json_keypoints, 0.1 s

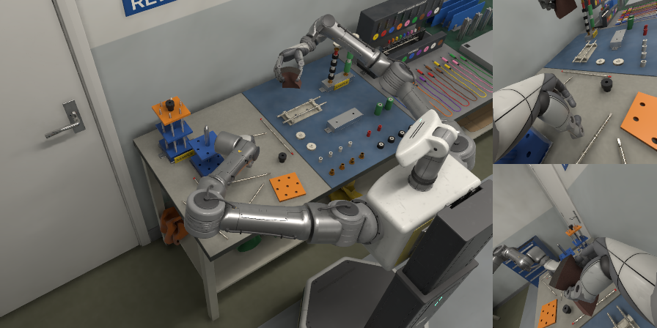R 691 -15 260, -72 55 -42, 63 78 -5, 36, tips 13 20 135, 25 73 136, 7 71 136, -11 78 132. L 572 217 55, -17 -19 -97, -74 68 -1, 9, tips 17 -33 122, 18 -69 124, 6 -47 80, -11 -44 71. Base. Camera -315 826 1362, 52 -34 -78, -54 -84 1
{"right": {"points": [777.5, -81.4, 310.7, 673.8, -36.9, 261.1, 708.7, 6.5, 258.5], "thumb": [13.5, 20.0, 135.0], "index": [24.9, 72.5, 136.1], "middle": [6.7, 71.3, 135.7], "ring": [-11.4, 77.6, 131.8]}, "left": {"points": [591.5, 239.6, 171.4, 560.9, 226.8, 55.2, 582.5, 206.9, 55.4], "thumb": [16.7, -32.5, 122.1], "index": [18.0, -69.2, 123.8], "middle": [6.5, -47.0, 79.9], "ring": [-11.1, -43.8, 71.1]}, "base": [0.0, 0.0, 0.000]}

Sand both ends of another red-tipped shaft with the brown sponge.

{"right": {"points": [777.7, -81.0, 310.7, 678.8, -30.6, 260.7, 704.2, 1.0, 258.8], "thumb": [14.7, 28.2, 134.7], "index": [24.6, 69.4, 135.2], "middle": [6.6, 67.8, 134.6], "ring": [-11.8, 75.7, 131.4]}, "left": {"points": [558.5, 261.0, 174.6, 525.8, 255.4, 58.4, 543.4, 231.8, 58.3], "thumb": [16.9, -32.5, 122.1], "index": [18.0, -68.8, 123.7], "middle": [6.3, -47.2, 80.1], "ring": [-11.0, -43.8, 71.2]}, "base": [-0.1, 0.0, 0.001]}
